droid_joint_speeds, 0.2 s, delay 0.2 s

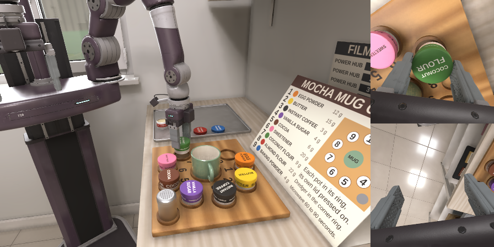R joints -24 1 11 112 0 56 24, 346 -60 330, 0 0 -100, 0 100 0, 94. L joints 22 25 36 107 -1 12 0, 353 308 79, 0 0 -100, -36 93 0, 58. Torso joints 806. Base. Camera 893 -67 436, -74 54 -41, 61 79 -5

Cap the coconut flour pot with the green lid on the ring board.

[0.00, 0.00, 0.00, 0.00, 0.00, 0.00, -0.01, 0.00, 0.00, 0.00, 0.00, -0.01, 0.00, 0.00, 0.00, 0.49, 0.000, 0.000, 0.000, 0.00]
